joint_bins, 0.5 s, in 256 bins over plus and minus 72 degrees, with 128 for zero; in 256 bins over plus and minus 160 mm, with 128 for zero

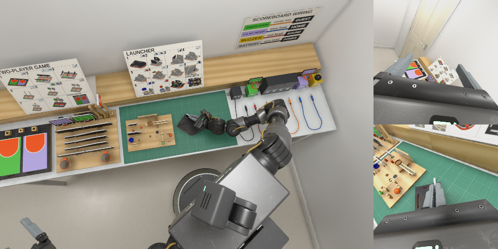R joints 18 49 -76 111 30 -40 -133, 477 -249 77, 79 20 -58, 24 -97 0, 4. L joints 71 117 -49 143 -29 -31 -38, 421 526 634, 98 16 -7, 18 -92 35, 110. Torso joints 903. Base. Camera 177 57 1385, 21 -19 -96, -67 -74 0

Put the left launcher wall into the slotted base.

127 127 128 126 130 129 127 1 128 128 128 128 128 128 128 255 128 128 128 128
